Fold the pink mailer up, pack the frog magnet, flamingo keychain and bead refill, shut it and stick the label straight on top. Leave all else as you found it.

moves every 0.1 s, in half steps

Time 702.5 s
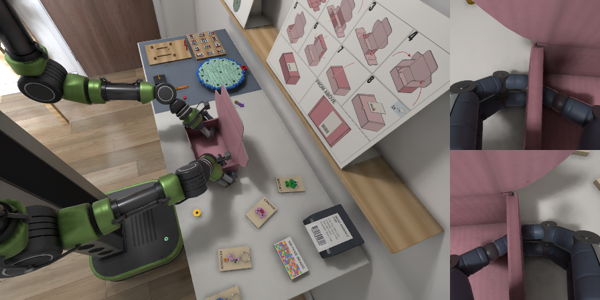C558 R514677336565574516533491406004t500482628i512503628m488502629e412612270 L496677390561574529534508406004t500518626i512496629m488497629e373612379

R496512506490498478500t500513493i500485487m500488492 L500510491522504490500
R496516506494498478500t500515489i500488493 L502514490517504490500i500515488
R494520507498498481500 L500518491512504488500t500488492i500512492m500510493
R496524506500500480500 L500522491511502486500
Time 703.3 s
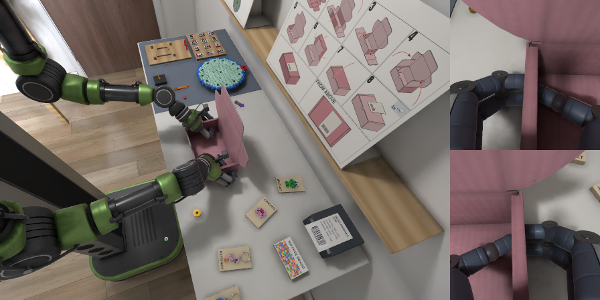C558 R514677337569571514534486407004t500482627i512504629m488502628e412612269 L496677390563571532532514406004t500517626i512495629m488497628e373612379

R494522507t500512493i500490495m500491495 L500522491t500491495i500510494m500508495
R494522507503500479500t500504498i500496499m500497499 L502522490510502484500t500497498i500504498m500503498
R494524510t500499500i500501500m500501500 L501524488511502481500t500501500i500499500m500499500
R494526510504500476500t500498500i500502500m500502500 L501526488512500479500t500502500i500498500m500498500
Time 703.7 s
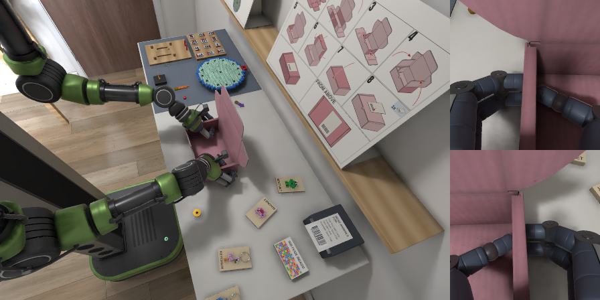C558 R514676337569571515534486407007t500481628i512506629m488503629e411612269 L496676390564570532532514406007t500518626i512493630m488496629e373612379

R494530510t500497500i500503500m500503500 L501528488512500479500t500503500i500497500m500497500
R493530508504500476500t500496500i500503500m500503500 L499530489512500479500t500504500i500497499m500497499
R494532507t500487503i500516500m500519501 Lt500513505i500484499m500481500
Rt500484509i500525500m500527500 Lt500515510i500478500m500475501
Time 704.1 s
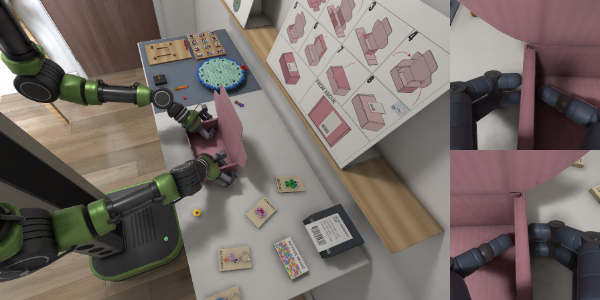C558 R514676337571569515533486407024t500473629i512515630m488514630e411612269 L496676390565568533533514407024t500526629i512485629m488486629e372612379

Rt500488506i500522501m500523501 Lt500513508i500480501m500479502
R495532509503498483500t500496501i500512501 L503532488509502487500t500505501m500488501
R494524512498500492500t500502495m500504501 L504524485506502495500t500499496
R494514512496502502500 L504514485503500505500
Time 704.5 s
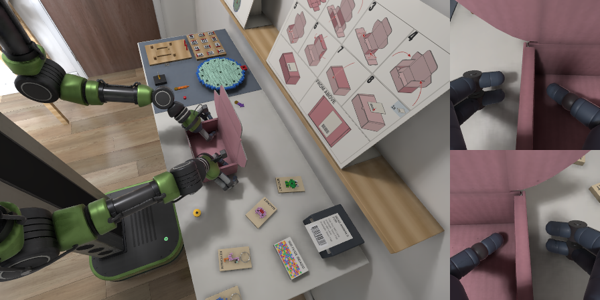C558 R513677337569571513534485407048t500467631i512531631m488531630e411612269 L495677389563571532532515406047t500534631i512469630m488469630e373612379

R497500512497502508500 L506498488500498509500t500498497
R501484506501506511500 L506484495494494510500
R503474501509506514500 L502474499485494505500
R499472498518504516500 L498472501476496500500
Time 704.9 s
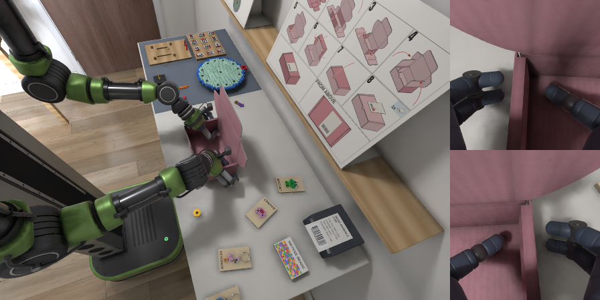C558 R514675338561578513533490406047t500467629i512531631m488531631e413613270 L496675388556578528533510406046t500532629i512469630m488469630e375613380

R496480497 L494482501481498498500
R497490499511500504500 L497490499489500496500
hold
hold
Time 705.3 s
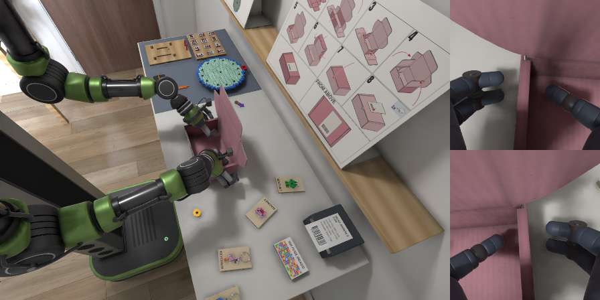C558 R513673338559579518533497406047t500467629i512531631m488531631e412613270 L496673388557579523533503406046t500532629i512469630m488469630e374613379

hold
hold
hold
L496500502
hold
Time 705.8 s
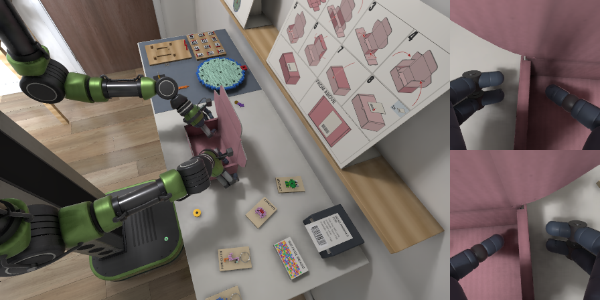C558 R513673338559579518533497406047t500467629i512531631m488531631e412613270 L496673388558579523533503406046t500532629i512469630m488469630e374612379

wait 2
R497500499
Rt500494506i500505506m500505506
Rt500481514i500518514m500518514
Rt500467516i500533516m500533516
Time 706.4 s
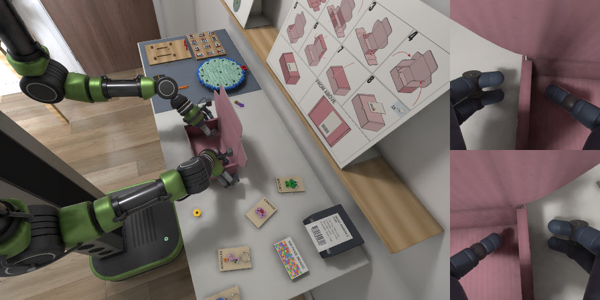C558 R513673338559579518533497406060t500461636i512538637m488538637e412613270 L496673388558579523533503406046t500532629i512469630m488469630e374612379

Rt500468511i500536510m500536510
Ri500524503m500524503
Rt500488499i500511499m500511499
hold
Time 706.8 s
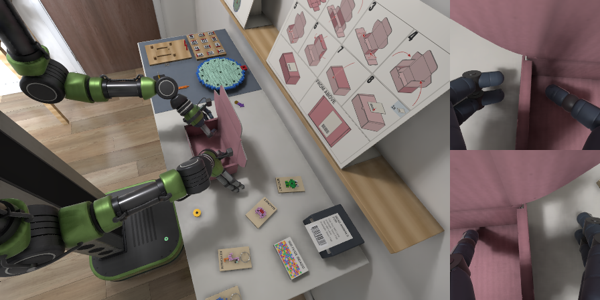C558 R513673338559579518533497406126t500428646i512573647m488573647e412613270 L496673388557579523533503406046t500532629i512469630m488469630e374612379

hold
R499476503500500504500t500504500i500496500m500496500 L497490499498498501500
R500450500501498511500t500512500i500488500m500488500 L496480500497498504500
R501422488500500520500t500512500i500488500m500488500 L496468500495498504500
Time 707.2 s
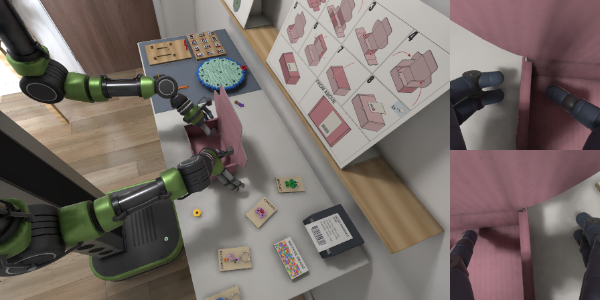C558 R513670338557580518534498406121t500431646i512568647m488568647e413613270 L496672388557579523534503406046t500532629i512469630m488469630e374612379

R503412468498500529500t500511500i500489500m500489500 L496458502494498507500
R506426433497504532500t500511500i500489500m500489500 L498448501494500510500
R514448403496506533500t500511500i500489500m500489500 L496440502490500511500
R526472382497510532500t500511500i500489500m500489500 L487442506488500512500
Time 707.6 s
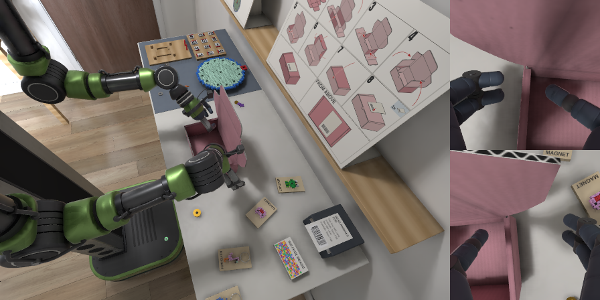C558 R514657329542589517532503405092t500445646i512554647m488554647e415613273 L495664388553583520534501406046t500532629i512469630m488469630e375613379

R541484381497514532500t500511500i500489500m500489500 L476448514484500512500
R559496401496520533500t500502500i500498500m500498500 L463458524483500510500
R580502431493526532500t500509500i500493500m500493500 L455466532480502509500
R597506476492532530500t500501500i500499500m500499500 L452474538480502509500
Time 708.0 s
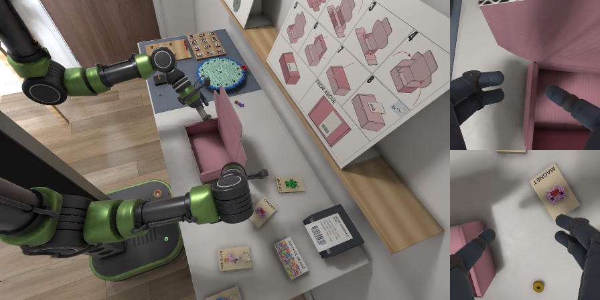C558 R523656311526596512521507403076t500453646i512546647m488546647e427613277 L490656392547588511534493406046t500532629i512469630m488469630e375613377

R606510518493536528500t500509499i500493499m500493499 L451478541482502509500
R608514551492536526500t500500499i500499500m500499500 L453482540484502508500
R603516569491536524500 L455486537484500508500
R596524572491536522500t500497500 L462488531486500507500
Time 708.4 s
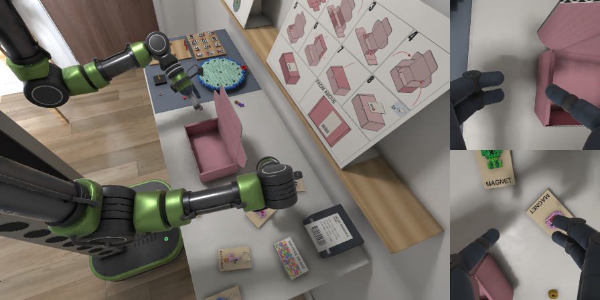C558 R542659317511599504499504400068t500458645i512542647m488542647e451609281 L482653398543590500533485407046t500532629i512469630m488469630e376612374

R584532566492532517500 L467488529488500508500
R564540547494522512500 L471490523492502506500
R544542528 L475492518493502503500
R523532511 L485494509
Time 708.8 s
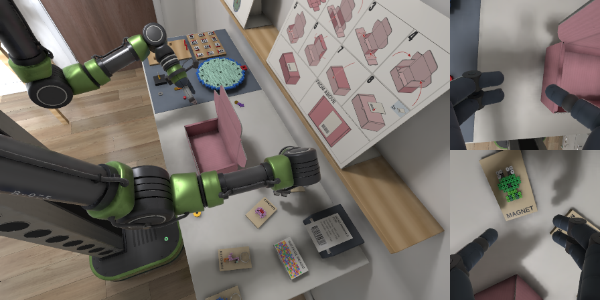C558 R554665326501600498484499401070t500456645i512543647m488543647e467602288 L477651403540592494533480408046t500532629i512469630m488469630e377613374

L491496504498500501500
R500504500501500497500
hold
hold
